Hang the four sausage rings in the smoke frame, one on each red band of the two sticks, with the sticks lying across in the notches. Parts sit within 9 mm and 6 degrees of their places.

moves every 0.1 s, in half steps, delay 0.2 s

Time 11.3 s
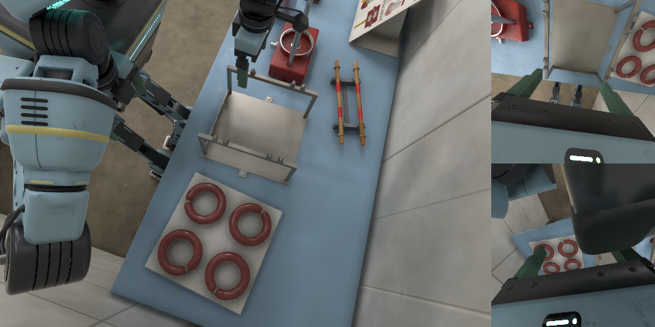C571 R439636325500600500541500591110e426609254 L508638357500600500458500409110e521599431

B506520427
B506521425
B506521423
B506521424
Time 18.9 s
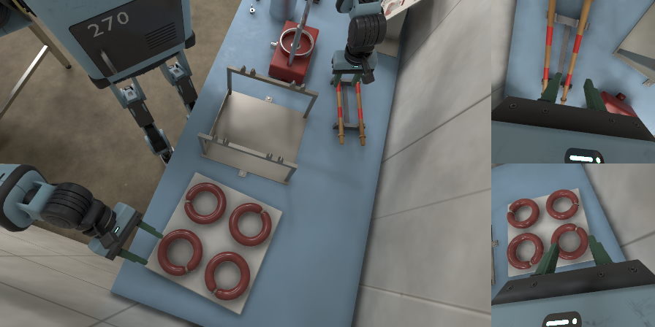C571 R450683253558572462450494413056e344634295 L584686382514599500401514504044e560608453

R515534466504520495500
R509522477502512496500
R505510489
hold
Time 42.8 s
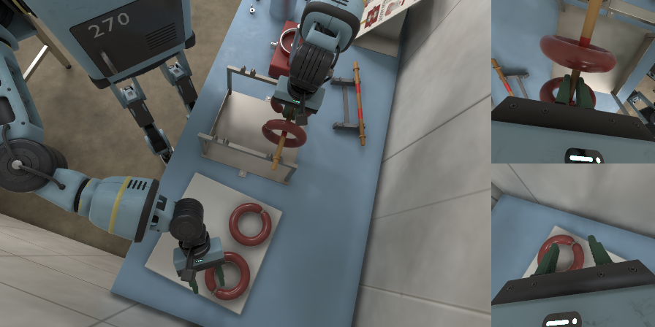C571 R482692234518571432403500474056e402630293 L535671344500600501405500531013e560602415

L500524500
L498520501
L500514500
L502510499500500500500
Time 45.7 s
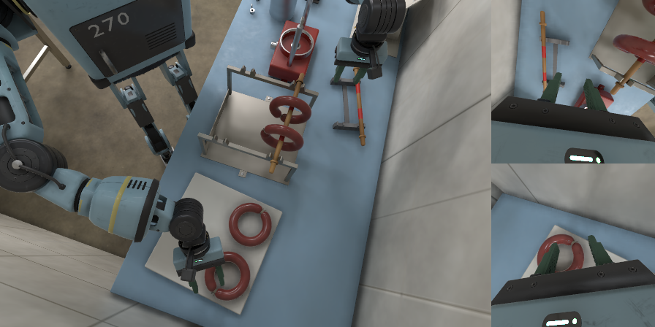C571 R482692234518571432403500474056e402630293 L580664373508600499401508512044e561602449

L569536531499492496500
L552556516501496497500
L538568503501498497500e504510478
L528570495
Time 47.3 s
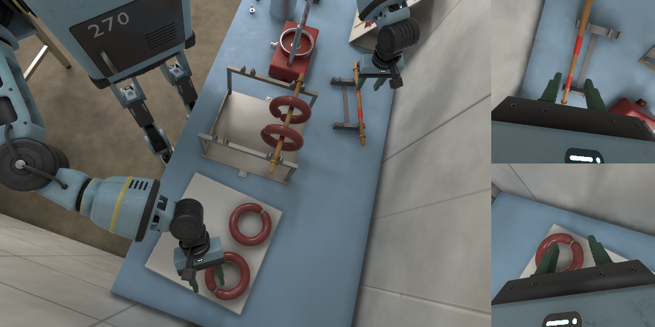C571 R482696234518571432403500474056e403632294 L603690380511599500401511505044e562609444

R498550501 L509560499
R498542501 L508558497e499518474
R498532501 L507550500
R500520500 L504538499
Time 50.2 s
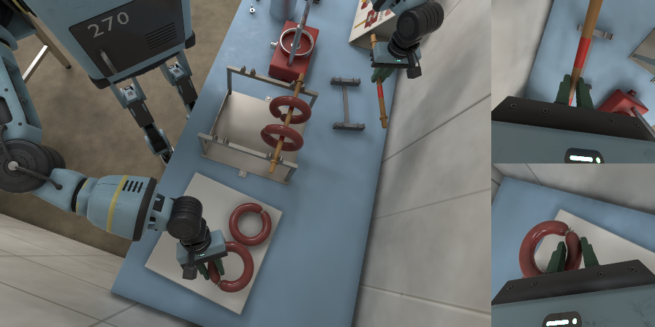C571 R487695243527581448405513470029e400630292 L605672380504600500400504505013e562604444

R522476540525492488500 L464428486501506504500
R521478539524494489500 L445444479501512504500
R521476539524494489500 L427460474499524503500
R521474539527492489500 L414470469501534502500
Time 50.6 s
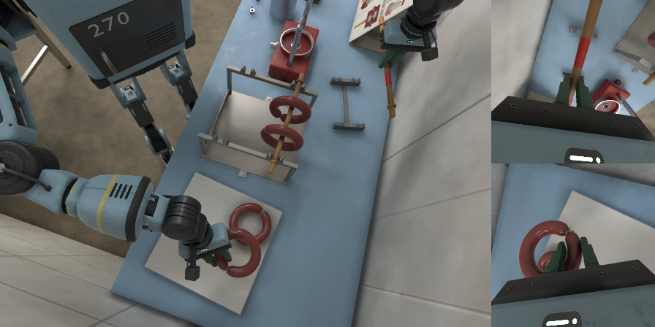C571 R491690251536586465409526469029e398628291 L598655377500600500400500510013e561599445

R521474539527492489500 L407476466500538500500e499486496
R521474539524492489500 L406476465500540500500e500484490
R520476540524492489500 L406478465501540502500e500486483
R520478540527492489500 L404480466501540502500
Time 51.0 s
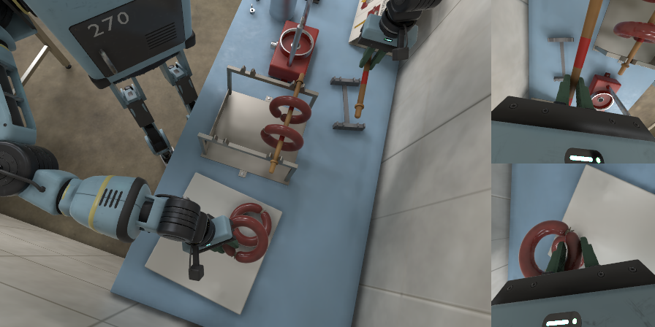C571 R496684260545588483413539470029e398628291 L579649370501600500407501536013e561597445

R523468538525494488500 L406474465498538501500
R520476540525494490500 L404478466501538502500
R520474540524492489500 L406478465501538502500
R521472539525492488500 L406476465498540501500e497478453
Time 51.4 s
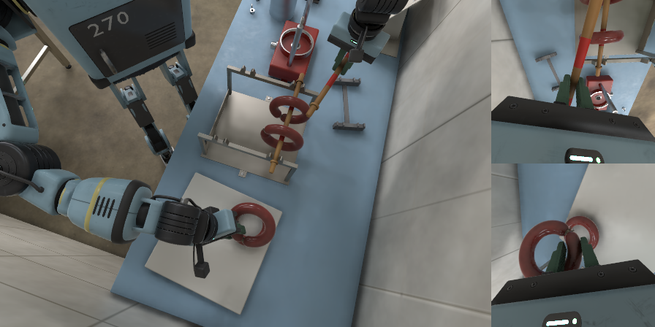C571 R500679268552586503418550474029e399628291 L558645363500600500421500562013e562595439

R521472539527492489500 L406478465498540501500e495476450
R520472540527492489500 L407476466501540502500e494478444
R520468537524494489500 L417478469501538502500e491482443
R519474538524494489500 L430484475500538500500e491486451
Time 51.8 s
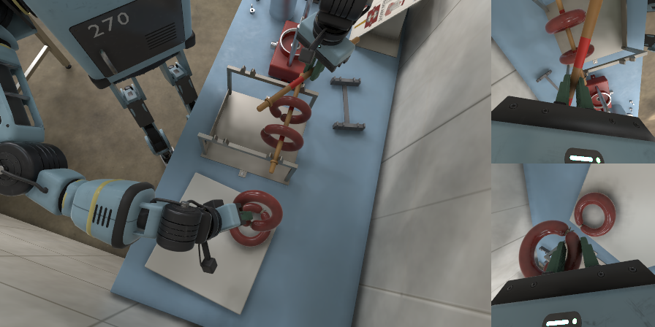C571 R505673277558579522424561480029e401630293 L538639355500600500443500582013e561590428

R521470539525492488500 L449488481498540501500e493490464
R519472538527492489500 L468492488498542501500
R519468538525492490500 L484496494500550500500
R519468538524492489500 L494498499500562500500
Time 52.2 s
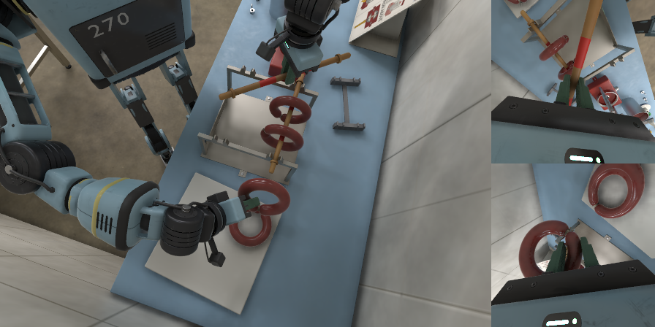C571 R509667285562568539429570489029e404632294 L526637350500600500470500595013e559588420

R515466536525492488500 L500500500501576502500
R512460533525492488500 L503500501498588501500e500506500
R509454530525494490500 L500500500498592501500
R506452530525494490500 L500500500500594500500
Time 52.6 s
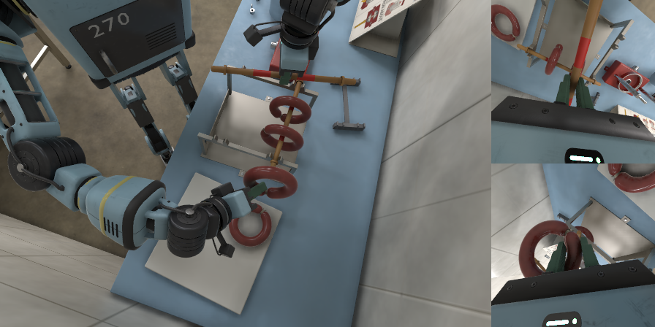C571 R512660293564555554436577498029e407633296 L526636350500600500524500597013e559589419

R504456527522494490500 L500502500500592500500e501506497
R502460521520494491500 L500500500498592501500
R500468514514494493500 L501500502498590501500
R501480509509496496500 L501500502500588500500e500504500
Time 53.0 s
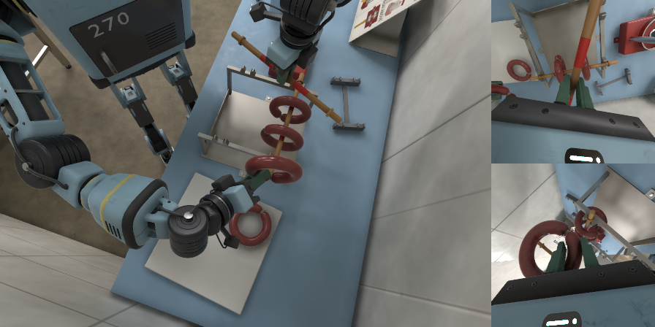C571 R513650298565541565441580509029e409634298 L526637350500600500580500559013e559591418

R501490504 L500498500500576500500
L499498498500564500500
L500502500500550500500
L500500500500536500500
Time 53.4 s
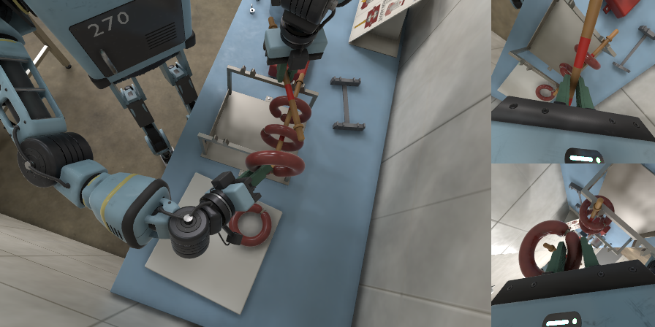C571 R513648300564537567442581511029e410634298 L526636350500600500600500506013e559592418

L498498501500520500500
L498500501500508500500
hold
L500500500
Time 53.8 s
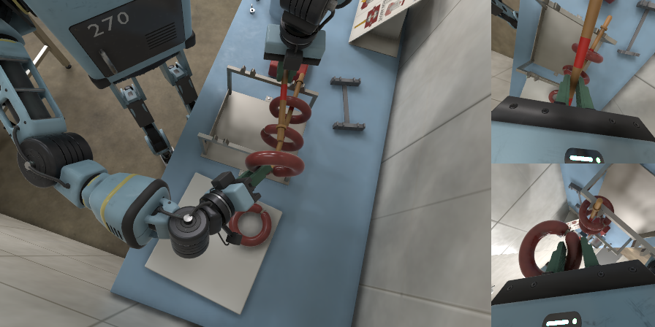C571 R513648300564537567442581511029e410634298 L526637350500600500599500488013e560593418

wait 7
R501500509499500498500
R502500521497502499500
R504504538497502499500
R504504553494502499500
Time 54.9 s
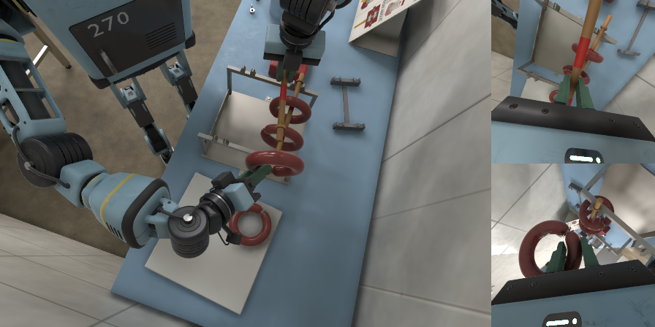C571 R514648301564537567442581511029e409635298 L526637350500600500599500488013e560593418

R506504566494502499500
R508500576496502498500
R508502584
R508500584500500500500
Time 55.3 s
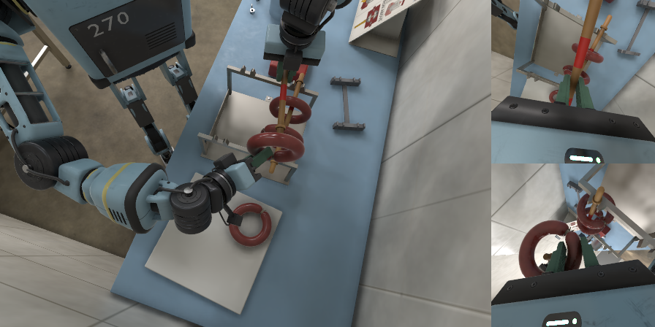C571 R515649313566539564442581509029e405639298 L526637350500600500599500488013e560593418

R509500578
R509500574
R507504563
R505508547
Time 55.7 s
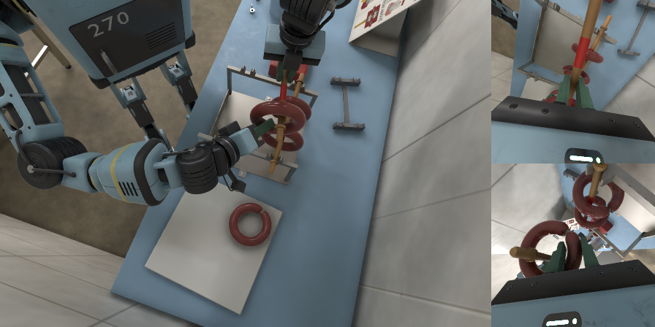C571 R517649330566540564442581508029e405642300 L526637350500600500599500488013e560593418

R504510531
R502512518
R500510507
R499508503500500500519
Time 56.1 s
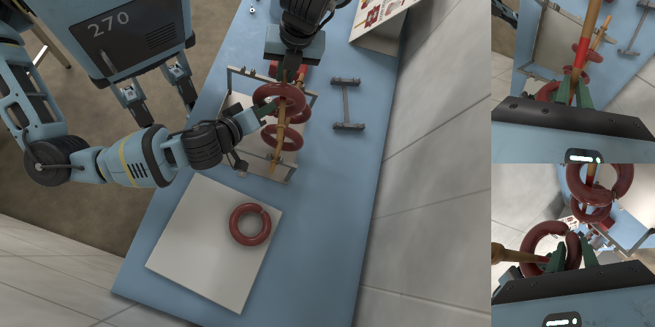C571 R518651339566540564443581508029e406643301 L526637350500600500599500488013e560593418

R498506501
hold
hold
hold
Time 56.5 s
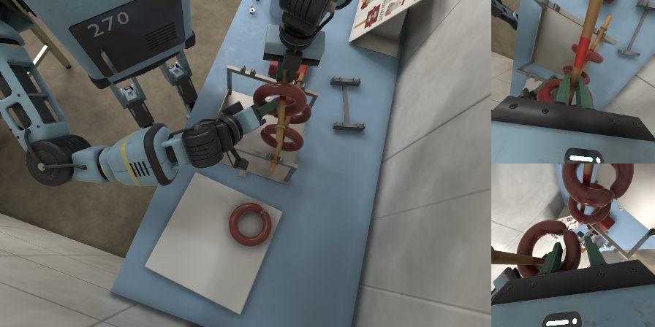C571 R518652340566539564443582509048e406644301 L526637350500600501599500488013e560593418

hold
hold
R497496495
R489494488
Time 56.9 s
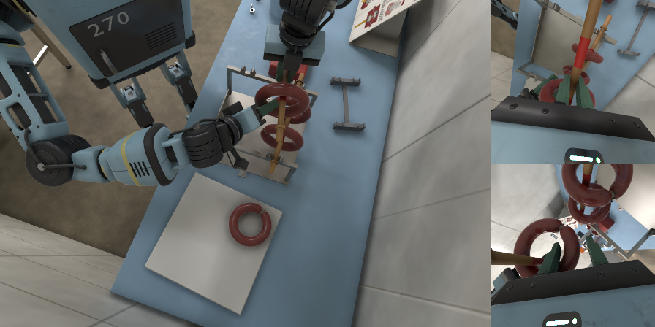C571 R518652340566540564443582509048e406644301 L526637350500600501599500488013e560593418

R480490477498500501500
R474490465496500501508
R473496446490500500500
R475506430484498501500
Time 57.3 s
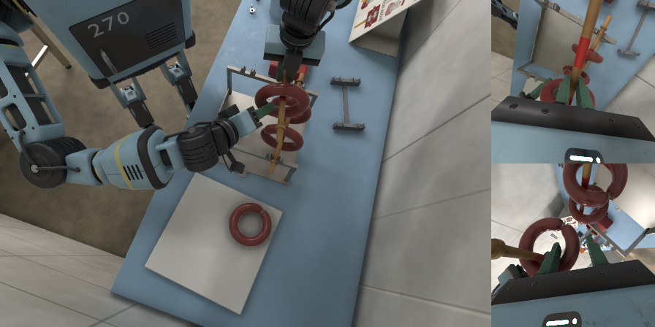C571 R514651335566541563442581507052e402643299 L526637350500600501599500488013e560593418

R479516420478498503500
R484526416471500503500
R489532423466500504500
R490532432463498503500
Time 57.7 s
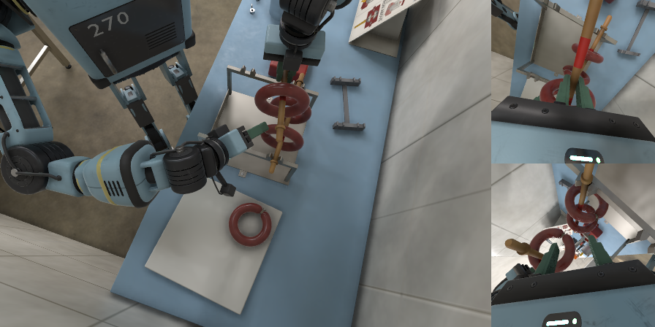C571 R510654319565551556442581494056e398638295 L526637350500600501599500488013e560593418

R491532441463498503500
R495532446462500504500
R494532448462500504500
R493530447462498504500
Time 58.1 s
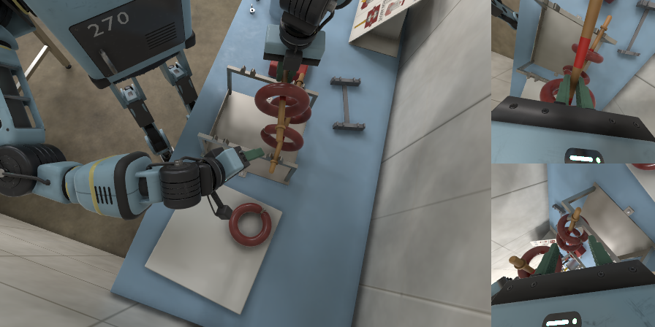C571 R508661305563566541440575472056e397633293 L526637350500600501599500488013e560593418

R493532447463498503500
R493530447462500501500
R494530448462500504500
R494528448462498504500
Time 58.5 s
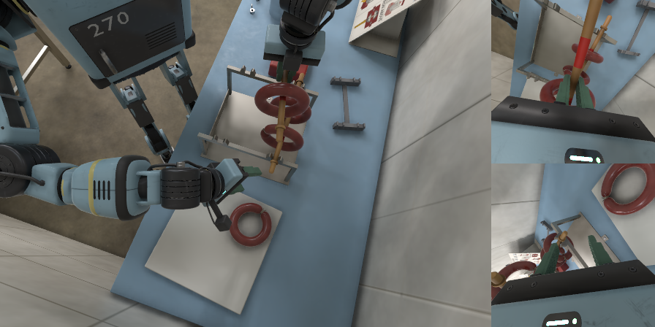C571 R507667294561576521439563452056e396630291 L526637350500600501599500488013e560593418

R494526448463498503500
R493528447463500503500
R493526447462500501500
R493526447461500502500
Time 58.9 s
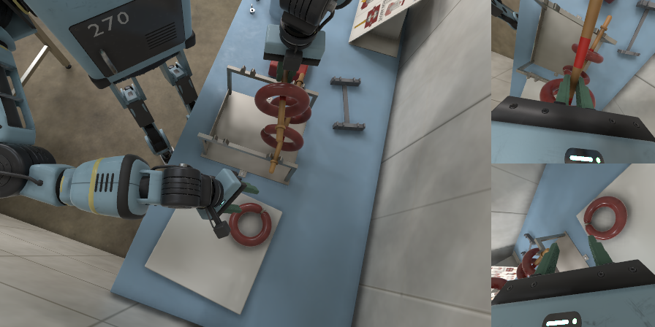C571 R506673282559581500438545436056e396628291 L526637350500600501599500488013e560593418

R493526447462500504500
R494526448463498503500
R495534453463498503500
R494542458463500503500
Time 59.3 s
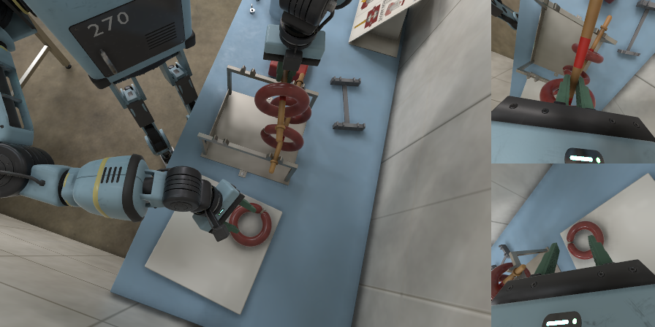C571 R504679271557579478438524425056e396629291 L526637350500600501599500488013e560593418

R497544471468500502500
R498542482474500501500
R499536491481500501500
R499528496488500501500
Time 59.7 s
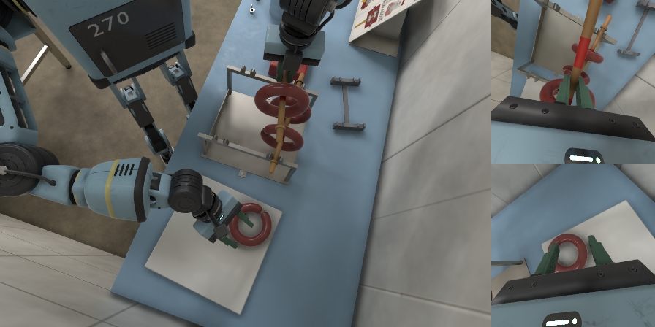C571 R503688264556572460439505421056e397633292 L526637350500600501599500488013e560593418

R501512497
R498506501
hold
hold
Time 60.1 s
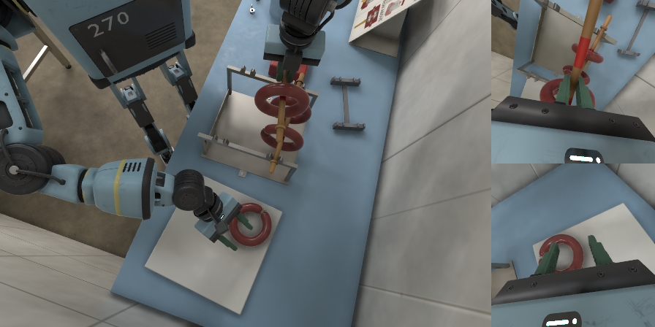C571 R503692264556570457439500421056e397636294 L526637350500600501599500488013e560593418

hold
R501508497
R501518497 L500498500498496501500
R500532500 L500498500498490501500
R500542500498500501500 L500498500500486500500
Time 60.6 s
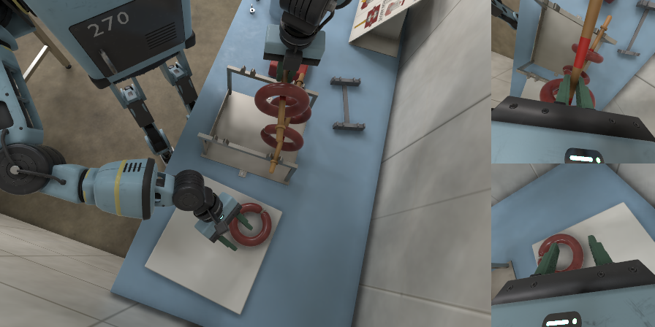C571 R503694263556571457439500421056e397637294 L526637350500600500599500490013e560593418

R500552500 L500500500500482500500e499494498
R499552498 L500500500499478498500
R497544499e510514510 L500498500499474498500
R500530500 L500496500500472500500
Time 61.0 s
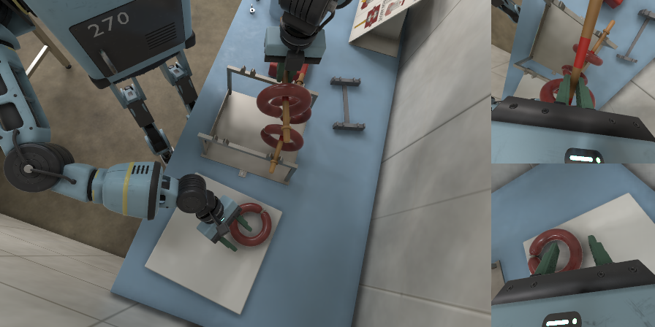C571 R503704263555571456439499421056e399642297 L526637350500600500600500503013e560592418

R500518500 L500498500500468500500
R498514501501500502466 L500500500500464500500
R500506500 L499500498500462500500
L500498500500460500500
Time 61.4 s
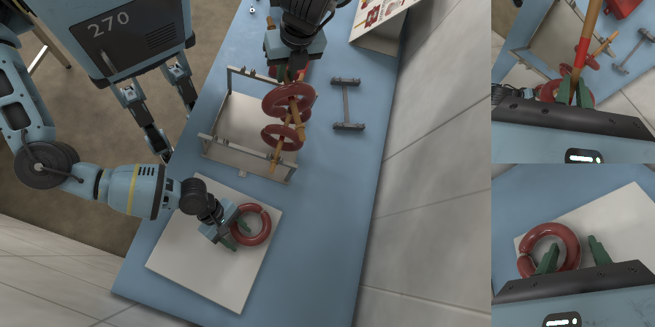C571 R503709263555571456439499421054e401643298 L526637350500600501596500527013e560592418

L500498500499458498500e499490503
L500498500499456498500
L500498500500456500500
R499502498500502500491 L500498500500456500500
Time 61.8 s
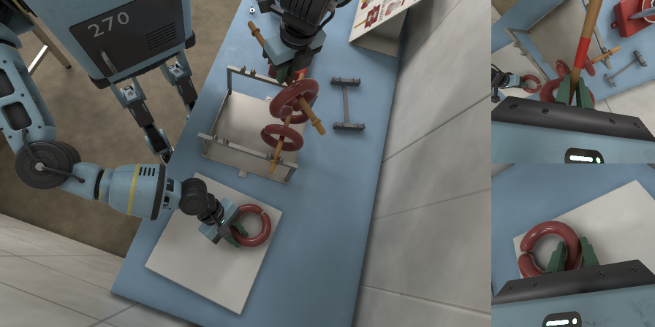C571 R503709263556571457439500421029e401643298 L526637350500600500583500555013e559591418

L500498500499456498500
R500500500 L500498500499456498500
R500494500 L500500500500456500500
R500486500 L500500500500456500500e498490501
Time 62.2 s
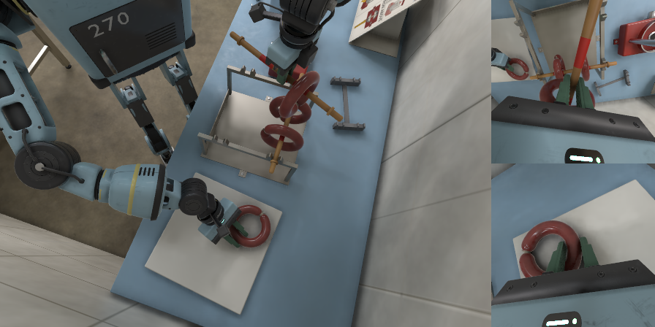C571 R503709263555571456438500421028e401643298 L526637350500600500561500579013e559591418

R501470502502500499500 L500498500500456500500
R502456506506500498500 L500496500499456498500
R500448510512500497500 L500498500500456500500
R501448516519500497500 L500500500500456500500
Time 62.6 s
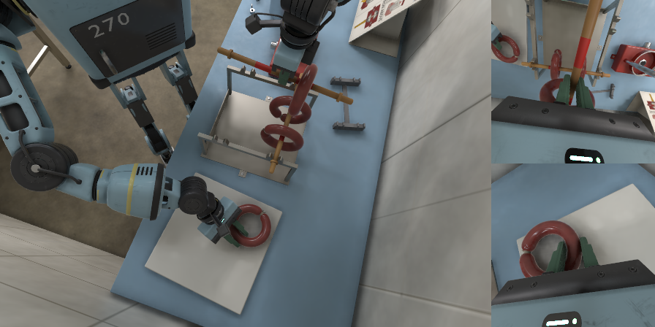C571 R503704264555572457438501422028e399641296 L526637350500600500531500595013e559589419

R502456521528502495500 L500500500500456500500
R504460527534504494500 L500498500501456497500
R501464531537504494500 L500498500502456499500e497490499
R501464531537502494500 L498498501500456500500
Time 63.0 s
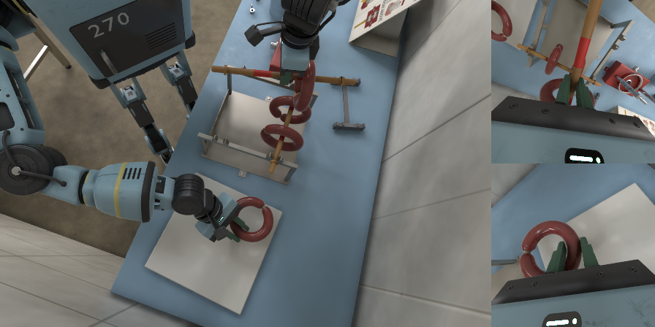C571 R503694268557577470437518424028e397636293 L526637350500600500498500600013e559589419

R501466531537502494500 L500498500499456498500
R501470531537504494500 L500502500502456499500
R501464531537504494500 L500498500502456499500
R501464531537504494500 L500496500500456500500
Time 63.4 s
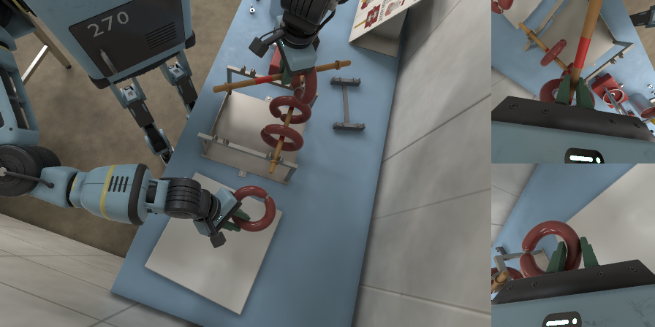C571 R504687275560580491436540434028e395634292 L526637350500600500466500594013e559588419

R501464531537502494500 L500498500499458498500
R500464529537502494500 L500500500499460498500e498490501
R502462528537504494500 L500498500500460500500
R501464531537504494500 L498498501502460499500
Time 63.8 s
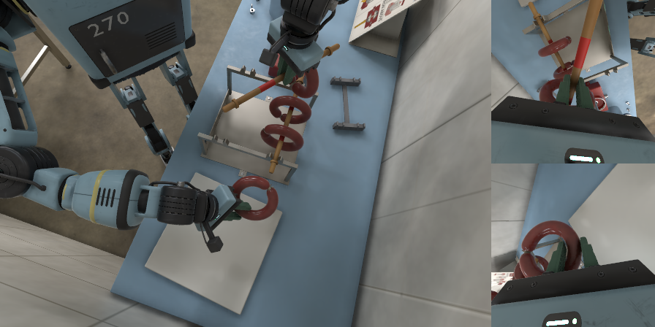C571 R504679281563577511437559449028e394634292 L526637350500600500438500578013e559587419

R501462531537504494500 L500498500502462499500
R502462528537502494500 L500498500500466500500
R502462528537502494500 L500498500500468500500
R503462529537504494500 L500498500500470500500
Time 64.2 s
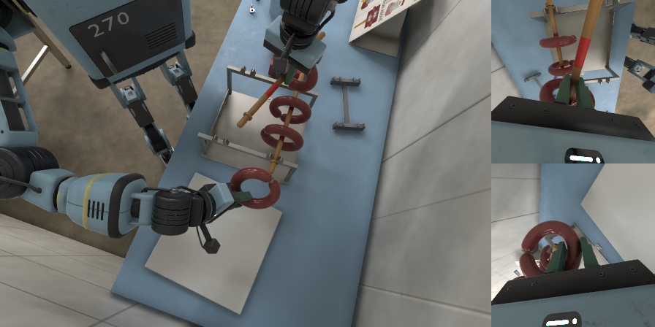C571 R504671287566569530438572469028e393635292 L526637350500600500418500558013e559587419

R501458531537504494500 L500498500502474499500
R503454529537502494500 L498498501502476499500
R504448531537502494500 L498500501500478500500
R505444533537504494500 L500500500500482500500e498492501
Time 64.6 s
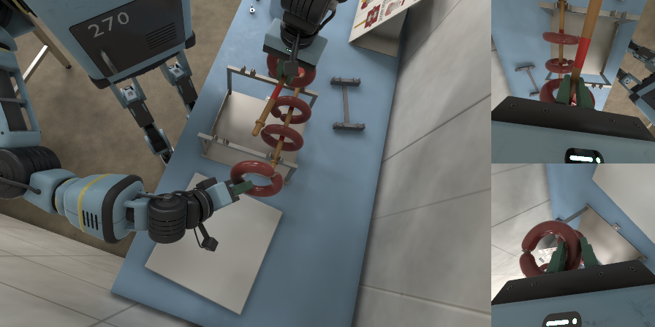C571 R505663294569556545441580492028e393637293 L526637350500600500408500540013e559586419

R506442530534504494500 L501498502500486500500
R505448525528502495500 L498498501500488500500
R505462518519500497500 L498500501502492499500
R505474514512500497500 L500500500502496499500
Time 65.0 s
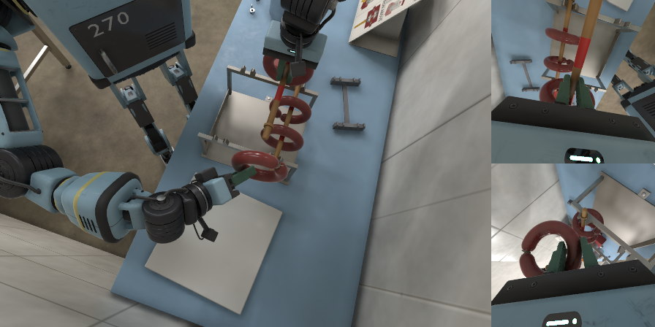C571 R506651300572541555443581514028e393638294 L526637350500600499404500528013e559585420

R502488506506500498500
hold
hold
R500498500
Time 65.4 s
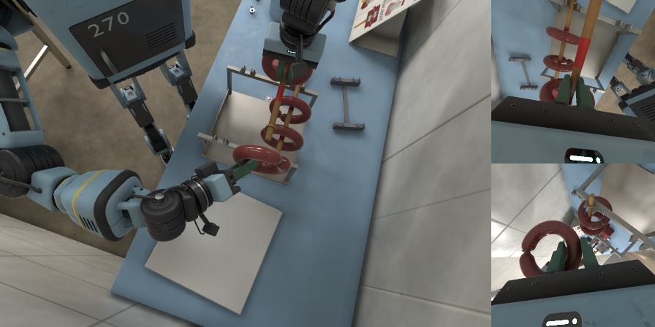C571 R507648302573537558444581519028e394639294 L526637350500600500404500527013e559585419

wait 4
R501500509499502498500
R502500521496504501500
R506502534493504500500
R511500548491504501500
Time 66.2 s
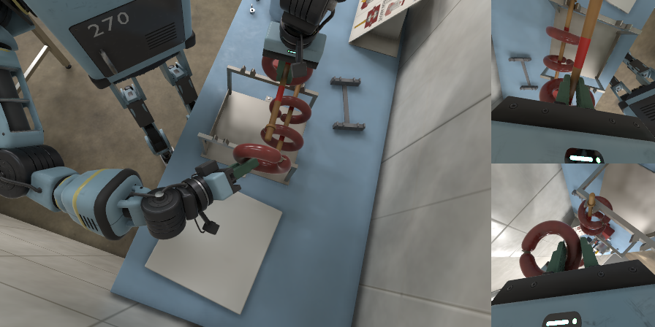C571 R507648304573538556444581518028e393639294 L526637350500600500404500527013e559585419

R514502563492504503500
R518500573493502500500
R519502579
R521500578
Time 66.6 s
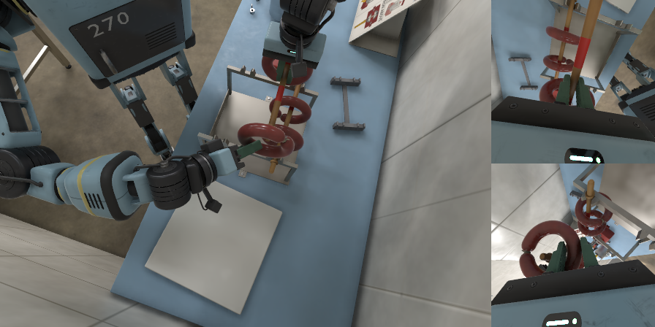C571 R510648316574542552444581515028e393638293 L526637350500600500404500527013e558585420

R522500575500500500500
R518502570
R515506558
R510510544
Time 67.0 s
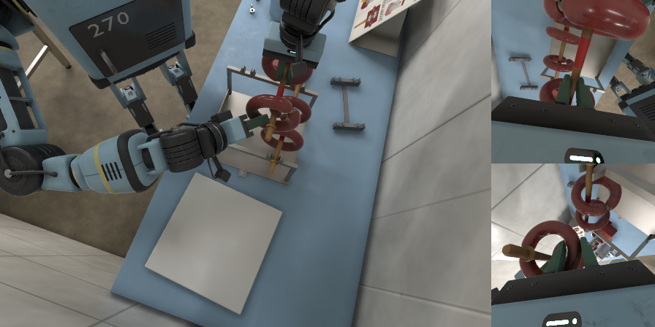C571 R515649332574542552444581514028e398638295 L526637350500600500404500527013e558585419

R507512529 L500498500
R504510517
R502508506
R501508502500500500520
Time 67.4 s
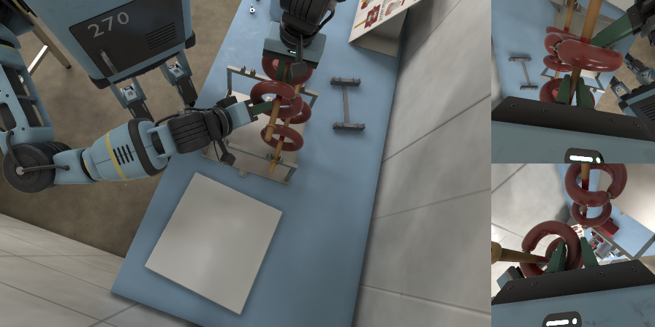C571 R516651339574542552444582514028e400639296 L526637350500600500404500527013e559585419

hold
hold
hold
R497500499
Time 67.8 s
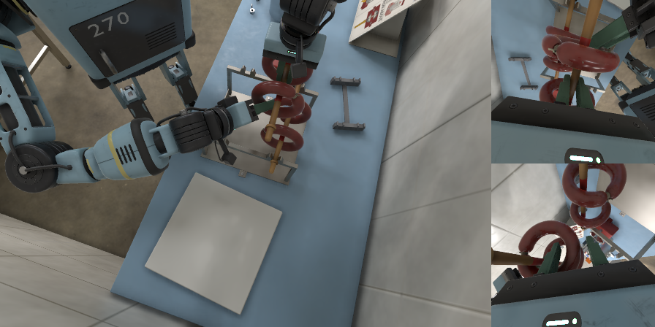C571 R517652340574542552444582514048e400640297 L526637350500600500404500527013e558585419

R492498496
R486494490
R476488482e477488484
R468484474
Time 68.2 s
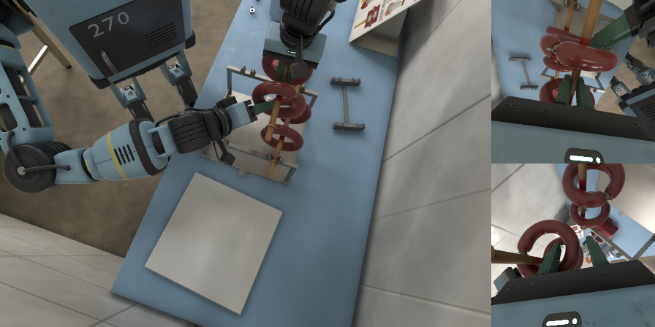C571 R515652339574542552444581514048e399640296 L526637350500600500404500527013e558585419

R459484460
R451486449
R447492437
R446496430 L497498499
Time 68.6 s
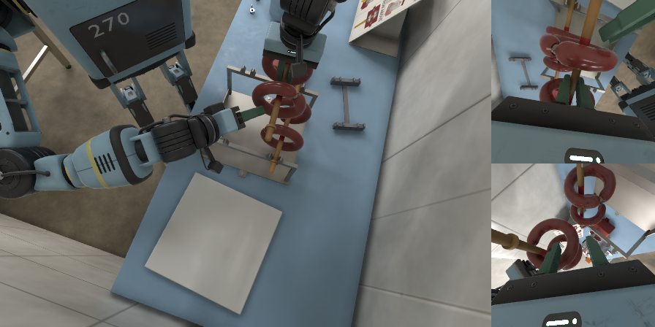C571 R507648330575542551444582514048e390638292 L526637350500600500404500527013e559585419

R445498426 L489500502501500502500
R446500423 L476506504502502503500
R451500432 L458514506501504504500
R459500443 L443522509501506504500
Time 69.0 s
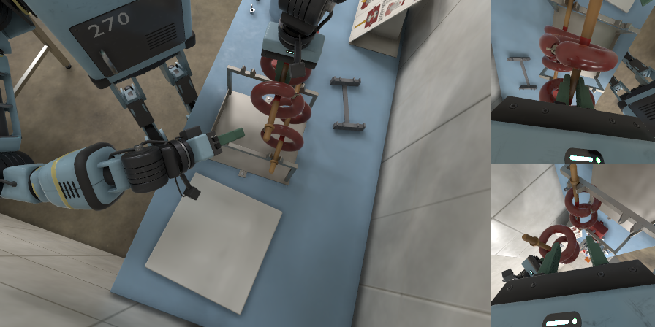C571 R495648315575542552444581514048e378638290 L524638350499600501404499527013e558586419

R470500460 L432532514503506505500
R482500473 L429544517503504505500e494508470
R492500488 L434558516e494514470
R498500497 L444566516501502502500e495524472
